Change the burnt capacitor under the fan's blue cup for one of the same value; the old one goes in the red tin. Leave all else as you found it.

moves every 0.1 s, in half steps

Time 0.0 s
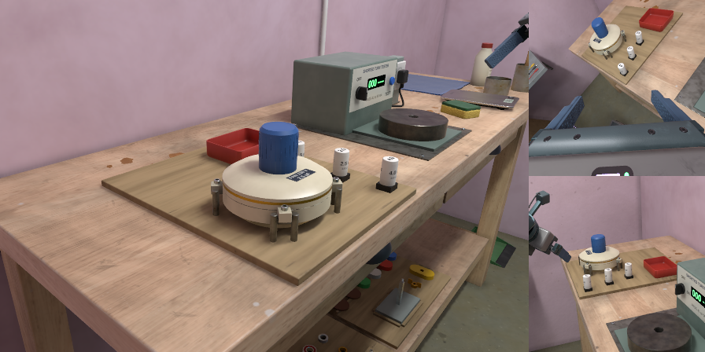C523 R605519441428566476492527596110e653440377

hold
R483502493502500498500
R456506484503500494500
R428508474507498491500
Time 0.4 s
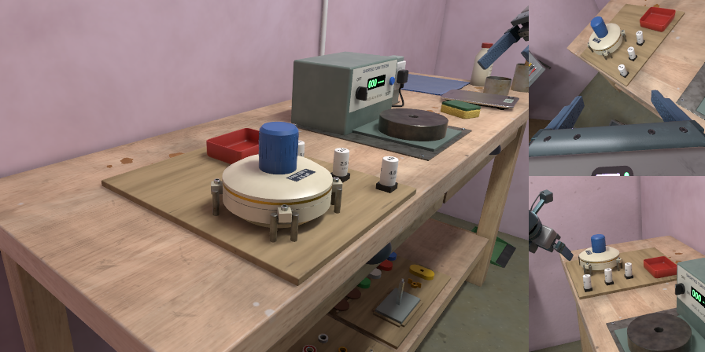C523 R602520439430567477493526596110e653440375

R411510468509498489500
R405512464509498487500
R402512462509498487500
R401510464509498487500
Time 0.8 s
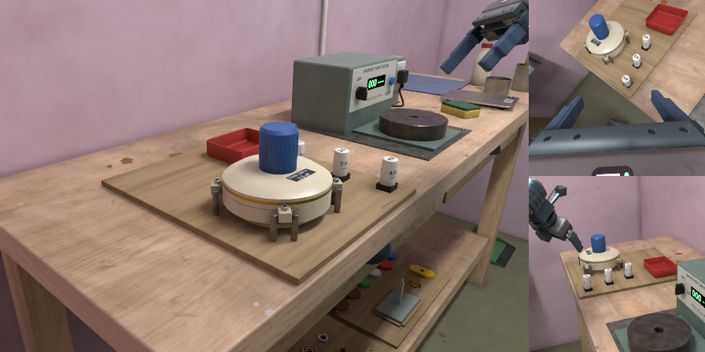C523 R580523431437575480493520598110e653441372

R401510464509498487500
R401512464509498487500
R403512464509498487500
R403512466509498487500
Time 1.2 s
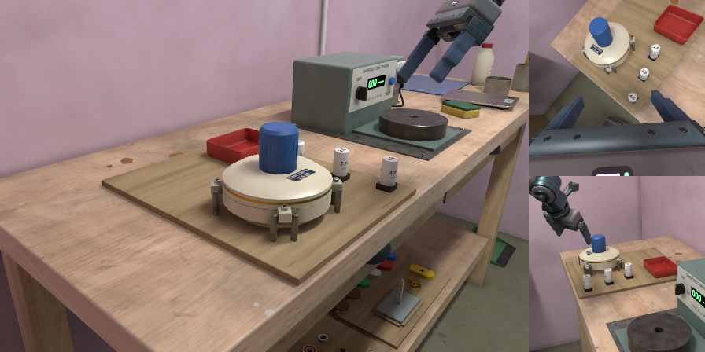C523 R559525424445582484493514599110e650440376

R401510466509498487500
R401510464509498487500
R403510464509498489500
R403510464509498489500
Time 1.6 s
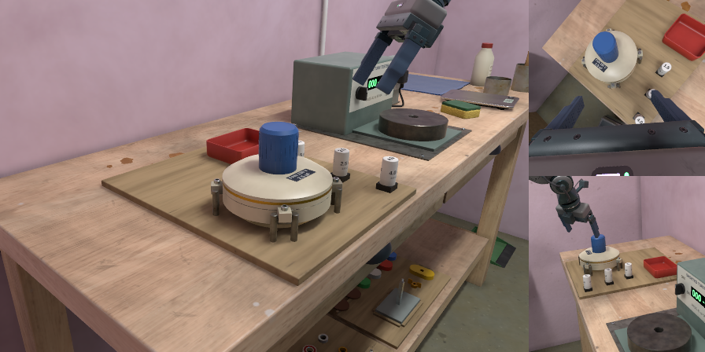C523 R539527417453588489492508599110e641441387

R403510466509498487500
R403512466509500487500
R403512466509500487500
R413510469509498489500
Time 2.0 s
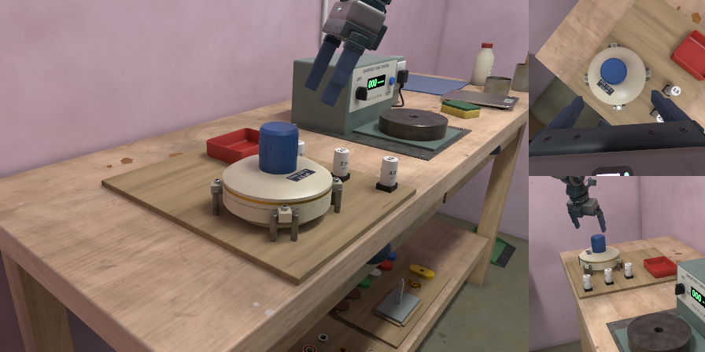C523 R519529410462592494491503600110e625446397

R428508474507498491500
R454504484506500496500
hold
hold
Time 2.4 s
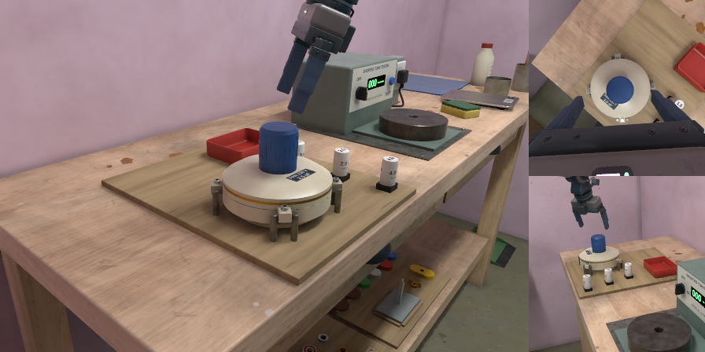C523 R510530407465594497491500600110e615450399

R502500502
R500500500500500500492
R498512500499500492500
R494530504500500482488
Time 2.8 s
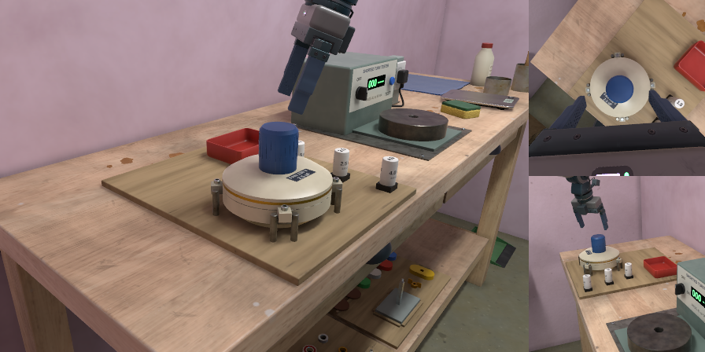C523 R511532407468595497491500600091e614451399

R490550505502500472500
R488562505503500464490e419544495
R490566505505500463500e413552487
R490570503505498465500e418554483
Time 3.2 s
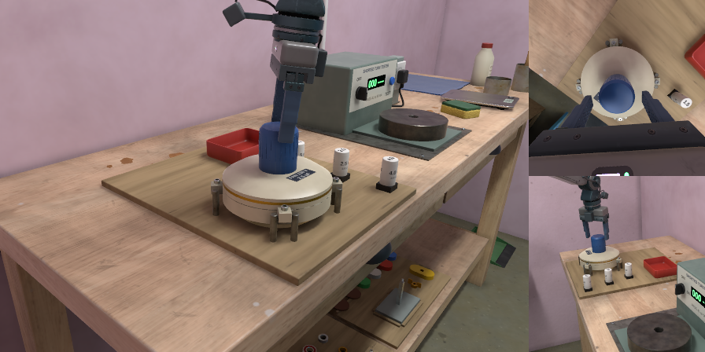C523 R508544408492600499491500600080e599459399

R494562503502500476500e439544487
R498546502e465524487
R500526500500500498500e487508491
hold
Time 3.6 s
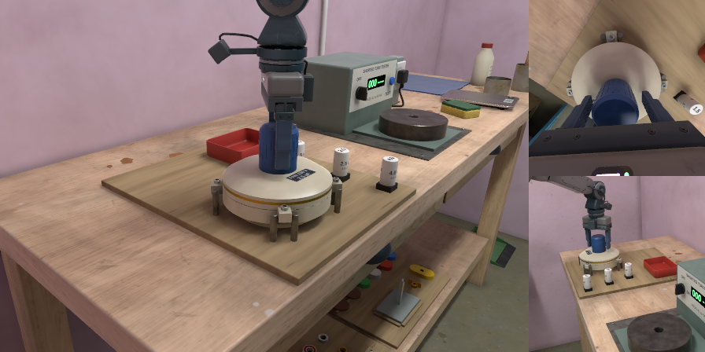C523 R508553408500600500491500600080e590465397

hold
R500500500500500500460
R502498500500500500460
R500500500500500500460
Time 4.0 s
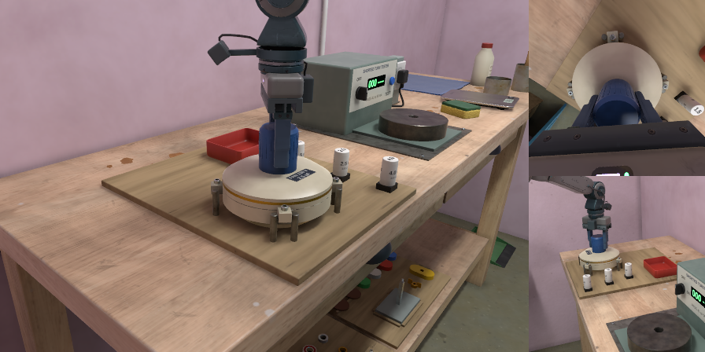C523 R508553408500600500491500600058e590465397

R500500504500500500490
R500500502500500500490
R500500502500482500490
R500498502500452500500
R500498502500420502500
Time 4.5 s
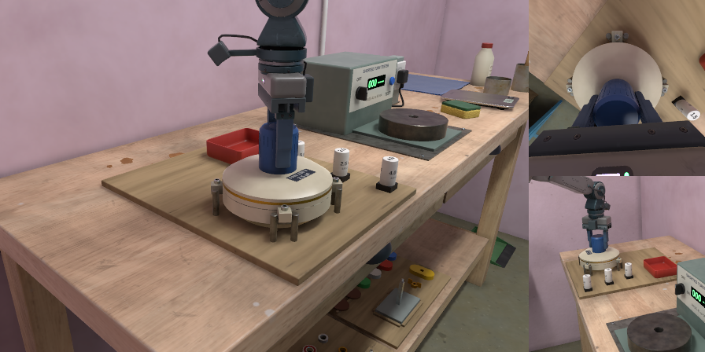C523 R508553408500600500483500599057e590466397

R500498502500396502500
R500498502500386502500
R500498502500382502500e507506534
R500498502500382502500
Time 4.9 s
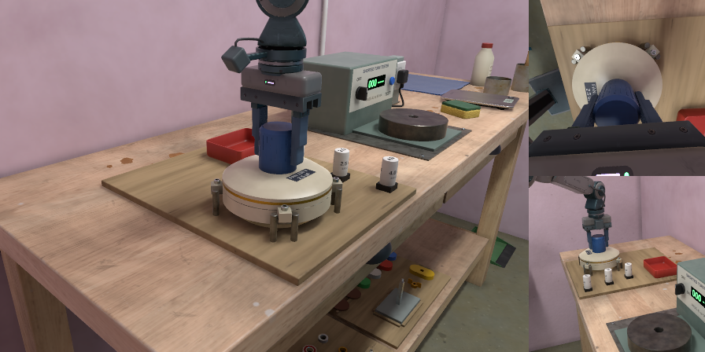C523 R508553408501600500415500553057e591466402

R500498502498384502500
R500498502498384502500
R500498502498384502500
R500498502498384502500e505510536
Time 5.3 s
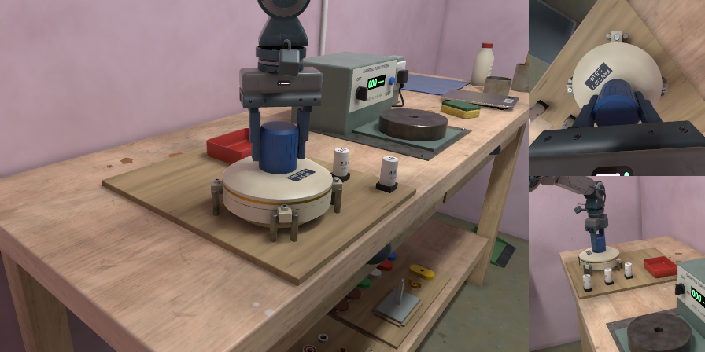C523 R507553408500600501404501473057e591468408

R500498502498384500500
R502498502498382500500
R502498502498382500500
R502498502498384500500e503518536
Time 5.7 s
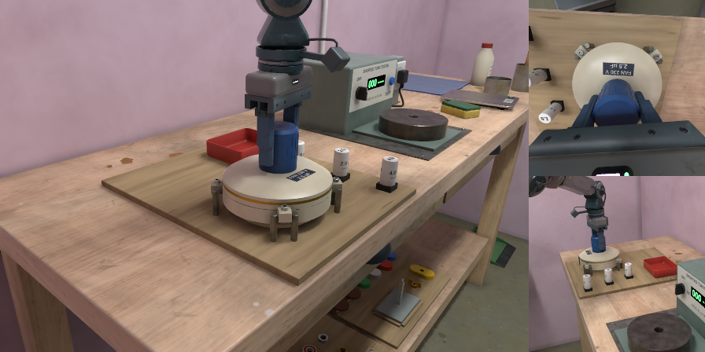C523 R507553408500600501455501410057e592470414

R502498502498384500500
R502498504498384500500
R502498504498382498500
R502498504498384498500e499524534
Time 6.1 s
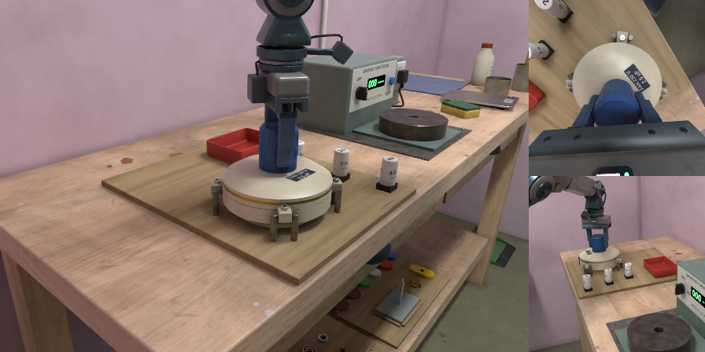C523 R507553408500600501536501407057e592474420

R502498504498384498500
R502498504498384498500
R502498504498382498500
R502498504498384498500e497530530
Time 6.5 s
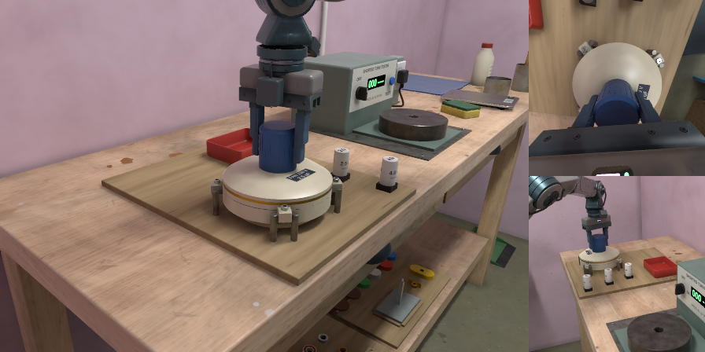C523 R507552408499600501593501464057e592478426

R502498504500384498500
R502498504500384498500
R502498504500384498500e494530525
R502498504500384498500
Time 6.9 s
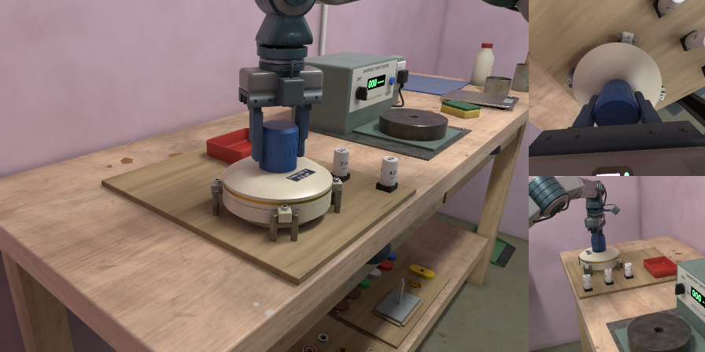C523 R507552408499600500589501545057e592484432

R502498504500382498500
R502498504500382498500e494532521
R502498504500384500500
R502498504500394500500
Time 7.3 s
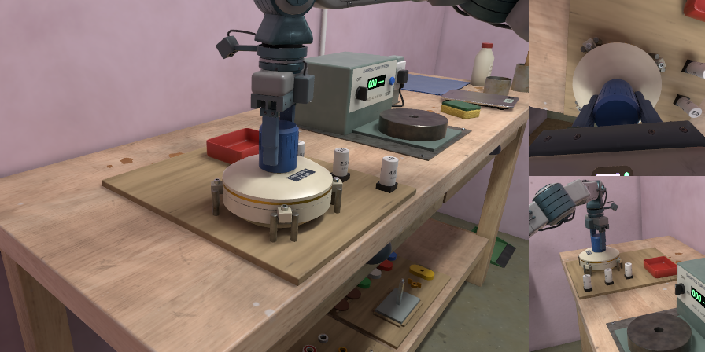C523 R507552408499600500527500596057e591490436

R502498504500408500500
R502498504500438500500
R502498504500472500500
hold
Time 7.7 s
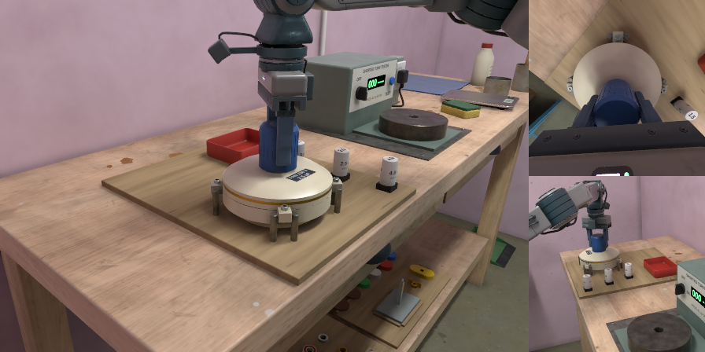C523 R507552408500600500481500598057e590493438

hold
R502500504500502500513
hold
hold
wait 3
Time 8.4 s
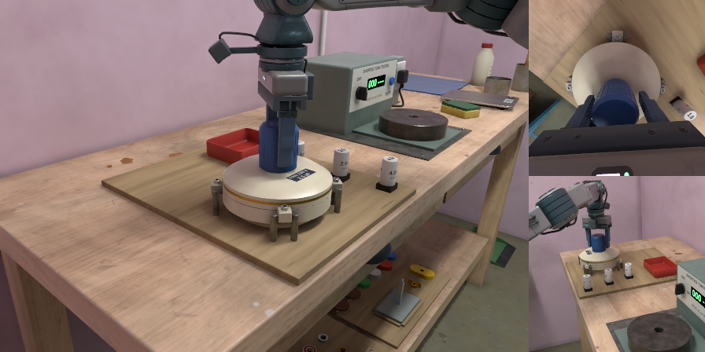C523 R508552409500600500481500598070e591493438

hold
R500500498
R500500498500506500500
R500500498500530500500e498500498
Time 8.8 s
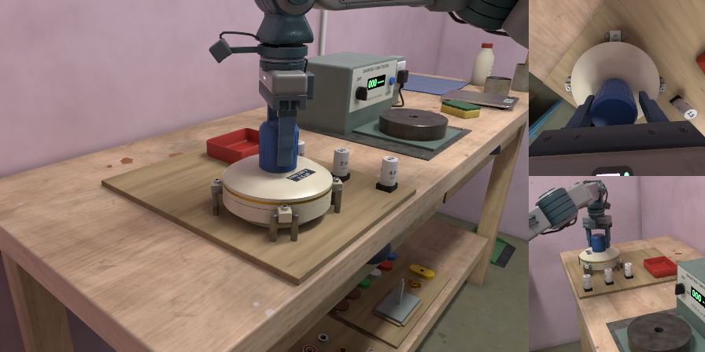C523 R508552409500600500485500599070e591492438

R500500498500560498500
R500500498500588498500
R500498500502608500500e505474484
R500498502502616500500
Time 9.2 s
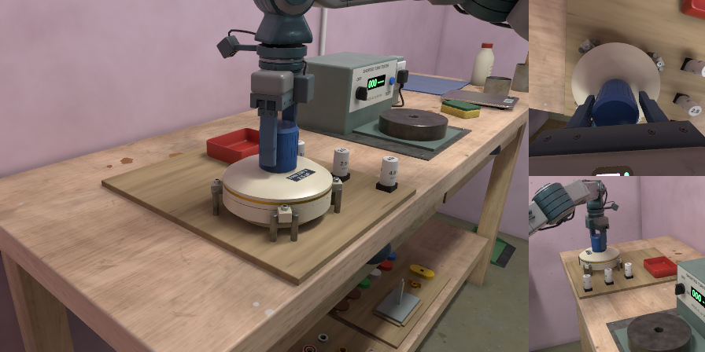C523 R508552408500600500548500588070e591489436

R500500502500616500500
R500500500500616500500
R500498498500616500500e502474480
R500498500500618500500
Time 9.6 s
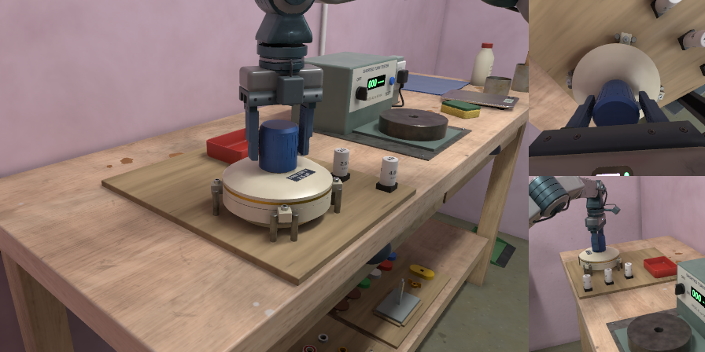C523 R507552408500600500597500524070e592483431

R500500500500618500500
R502500500500616498500e502476476
R500500500500616498500
R500500502500616500500
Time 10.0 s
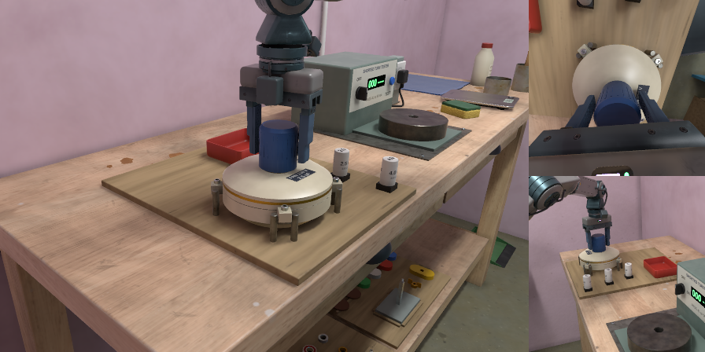C523 R507552409500600500583500444070e592478426

R500498498502616500500e502478472
R500498498502616500500
R500500500500616498500
R500500502500618500500
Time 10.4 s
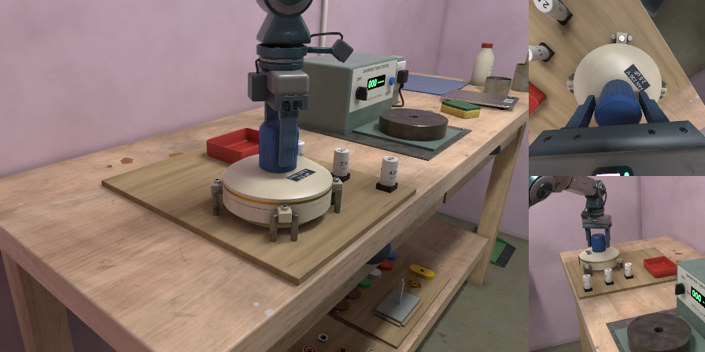C523 R508552408500600500514500401070e592474420

R500500500500618500500e500484474
R500500500500616500500
R500500500500616500500
R500498500500616500500
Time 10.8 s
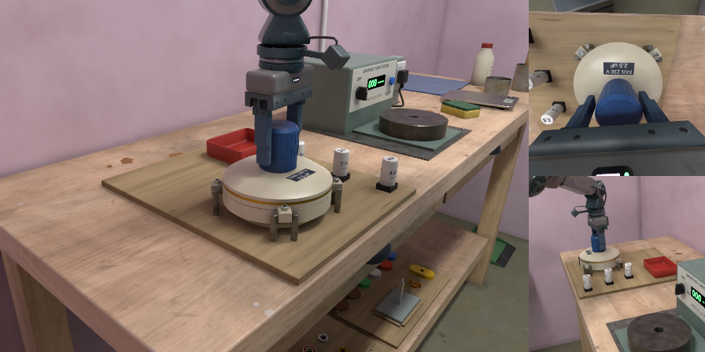C523 R508552408500600500436500423070e592470414

R500500498500616500500e498490474
R500500500500616500500
R500500500500616498500
R500498500500616498500
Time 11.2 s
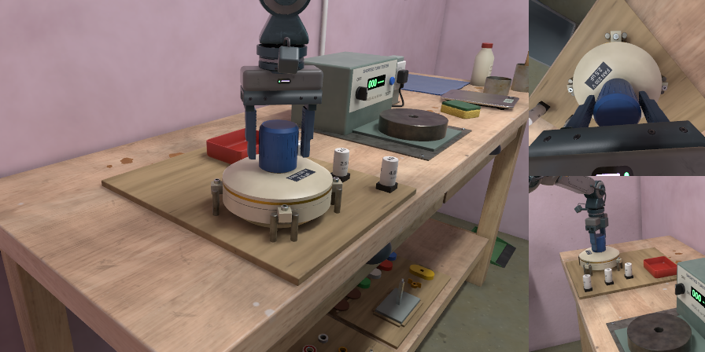C523 R508552408500600500401500485070e592468408

R500500500500616500500
R502500500500616500500e498492476
R500500500500616500500
R500500500500618500500
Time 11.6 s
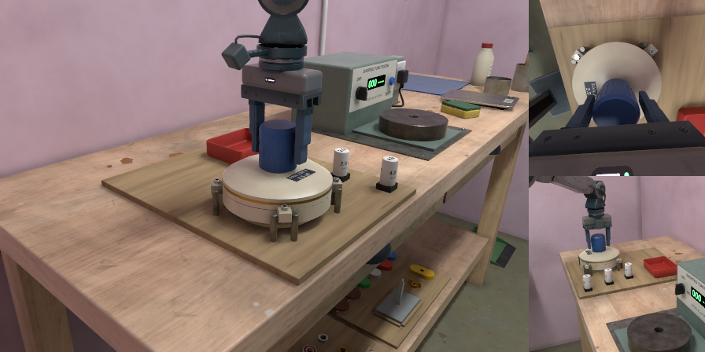C523 R507552409500600500430500571070e591466402

R500500500500614500500
R500498500500596500500
R500500500500574500500
R500500500500542500500
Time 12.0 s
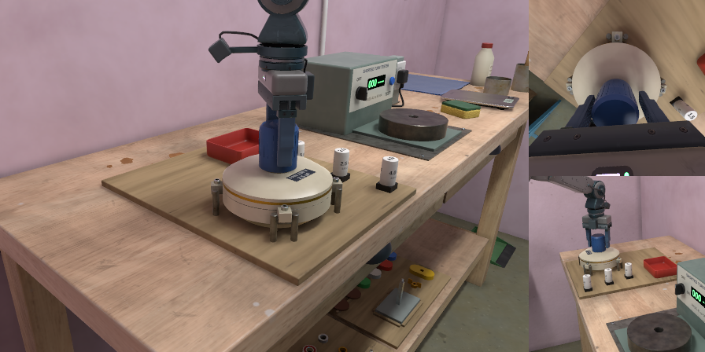C523 R508552408500600500485500599070e590465397

hold
hold
R500500502502500498460
R500500500500500498460
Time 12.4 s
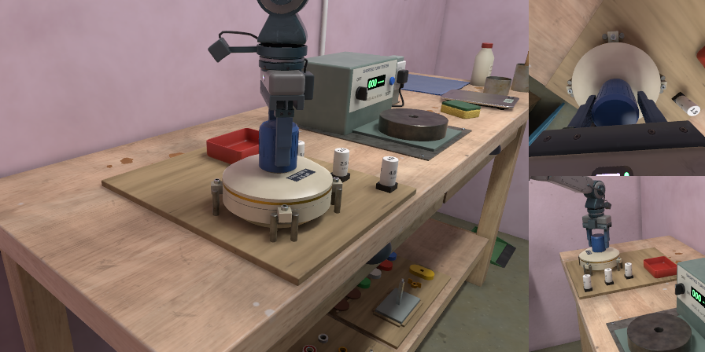C523 R508552408500600500488500599057e590465396

R500500500500500500460
R500500502500498500490
R500500502500498500490
R500500502500482500490
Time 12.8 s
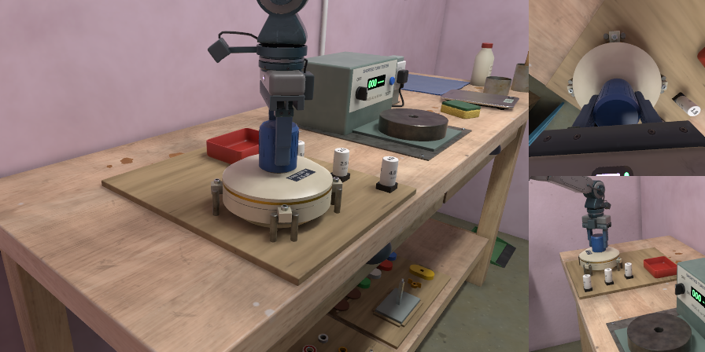C523 R508552408500600500486500599057e590465396

R500500502500456500500e504502520
R500500502500424502500
R500500502500400500500
R500500502498388500500
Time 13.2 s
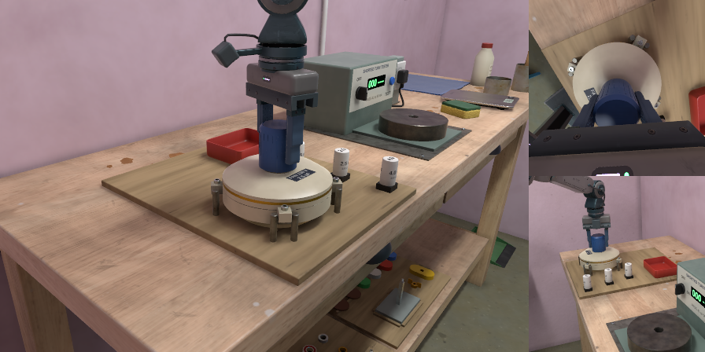C523 R508552408500600500435500576057e591466400

R500500502498384502500
R500500502498382502500
R500500502498382500500e505508536
R500500502498384500500
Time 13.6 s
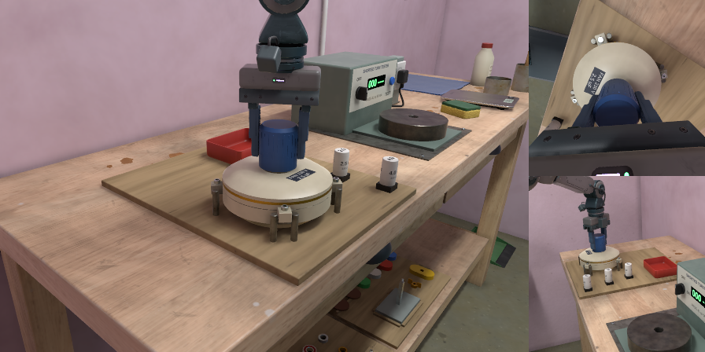C523 R507552408500600501401500512057e591467406

R500500502498384500500
R502500502498384500500
R502500502498384500500e505514536
R502500502498384500500
